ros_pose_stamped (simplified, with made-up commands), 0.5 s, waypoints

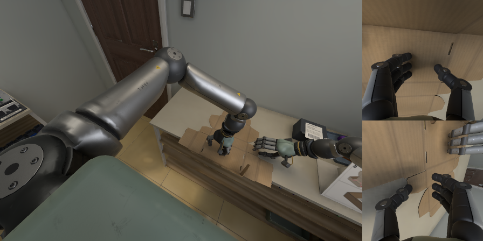R 593 -151 838, 0 70 -71, -1 71 70, 41, tips 0 -32 146, 23 28 146, 0 28 147, -23 28 147. L 505 45 823, 1 11 -99, -3 99 11, 47, tips 0 34 145, 23 -31 146, 0 -31 146, -23 -31 146. Base. Head 30 50. Camera 119 37 1447, 55 32 -77, 50 -87 0
right_pose: {position: {x: 0.5930, y: -0.1506, z: 0.8377}, orientation: {x: -0.007, y: 0.924, z: 0.381, w: 0.003}}
right_gripper: {position: 0.0414}
right_thumb: {thumb_x: 0.0000, thumb_y: -0.0315, thumb_z: 0.1456}
right_index: {index_x: 0.0230, index_y: 0.0277, index_z: 0.1464}
right_middle: {middle_x: 0.0000, middle_y: 0.0276, middle_z: 0.1465}
right_ring: {ring_x: -0.0230, ring_y: 0.0277, ring_z: 0.1465}
left_pose: {position: {x: 0.5051, y: 0.0445, z: 0.8233}, orientation: {x: -0.017, y: 0.998, z: 0.054, w: 0.004}}
left_gripper: {position: 0.0475}
left_thumb: {thumb_x: 0.0000, thumb_y: 0.0341, thumb_z: 0.1447}
left_index: {index_x: 0.0230, index_y: -0.0308, index_z: 0.1460}
left_middle: {middle_x: 0.0000, middle_y: -0.0311, middle_z: 0.1461}
left_ring: {ring_x: -0.0230, ring_y: -0.0308, ring_z: 0.1463}
base: {forward: 0.0000, left: 0.0000, turn_left: 0.000}
head: {pan: 0.525, tilt: 0.873}

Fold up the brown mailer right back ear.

right_pose: {position: {x: 0.5926, y: -0.1318, z: 0.8718}, orientation: {x: -0.007, y: 0.923, z: 0.384, w: 0.002}}
right_gripper: {position: 0.0341}
right_thumb: {thumb_x: 0.0000, thumb_y: -0.0331, thumb_z: 0.1455}
right_index: {index_x: 0.0230, index_y: 0.0278, index_z: 0.1463}
right_middle: {middle_x: 0.0000, middle_y: 0.0272, middle_z: 0.1464}
right_ring: {ring_x: -0.0230, ring_y: 0.0275, ring_z: 0.1465}
left_pose: {position: {x: 0.5045, y: 0.0460, z: 0.8141}, orientation: {x: -0.016, y: 0.998, z: 0.064, w: 0.004}}
left_gripper: {position: 0.0548}
left_thumb: {thumb_x: 0.0000, thumb_y: 0.0342, thumb_z: 0.1448}
left_index: {index_x: 0.0230, index_y: -0.0389, index_z: 0.1480}
left_middle: {middle_x: 0.0000, middle_y: -0.0382, middle_z: 0.1481}
left_ring: {ring_x: -0.0230, ring_y: -0.0388, ring_z: 0.1473}
base: {forward: 0.0000, left: -0.0001, turn_left: 0.000}
